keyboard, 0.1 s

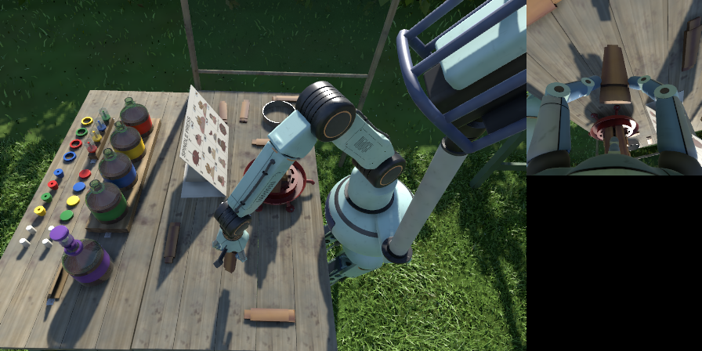R -72 977 456, -5 99 13, -58 -14 80, 99, tips 0 -29 146, 24 17 148, -98 57 127. Base. Camera 1165, 2 79 61, 100 -3 0

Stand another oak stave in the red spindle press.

> d2 r7 w24 e5 j2 x15
